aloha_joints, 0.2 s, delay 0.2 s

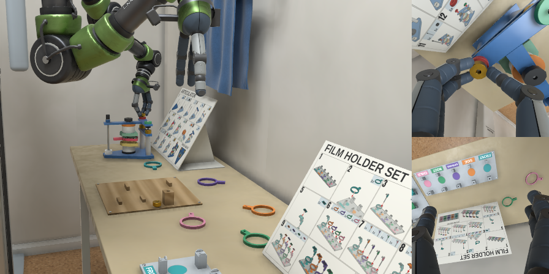R joints 38 -4 135 -35 -105 -137, 301 -469 402, 0 1 -100, 14 99 0, 126, tips 0 -75 146, 12 74 147, -12 74 147. L joints 46 41 29 -2 -107 -4, 443 595 167, 3 2 -100, -74 -67 -4, 16, tips 0 16 144, 12 -17 146, -12 -16 146. Torso joints 840. Base. Camera 36 -1241 481, 35 91 -22, 94 -35 3
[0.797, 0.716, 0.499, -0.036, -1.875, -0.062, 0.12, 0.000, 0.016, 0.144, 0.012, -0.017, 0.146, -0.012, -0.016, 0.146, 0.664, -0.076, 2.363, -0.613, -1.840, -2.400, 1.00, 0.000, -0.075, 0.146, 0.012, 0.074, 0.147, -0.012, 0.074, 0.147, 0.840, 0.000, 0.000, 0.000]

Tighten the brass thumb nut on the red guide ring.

[0.705, 0.559, 0.776, -0.546, -1.734, -0.938, 0.01, 0.000, 0.001, 0.137, 0.012, -0.004, 0.141, -0.012, -0.003, 0.141, 0.665, -0.076, 2.364, -0.613, -1.841, -2.400, 1.00, 0.000, -0.075, 0.146, 0.012, 0.074, 0.147, -0.012, 0.074, 0.147, 0.840, 0.000, 0.000, 0.000]
